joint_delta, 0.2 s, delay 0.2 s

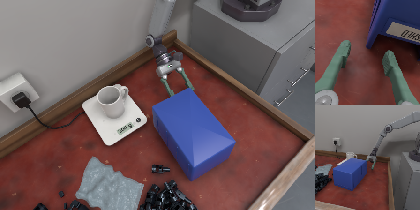R joints 4 109 49 74 62 26, 437 157 41, 0 85 -52, 100 -1 -1, 60. Camera 736 553 716, -24 -49 -83, -85 52 -6

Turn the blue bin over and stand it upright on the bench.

R464521470532487514491
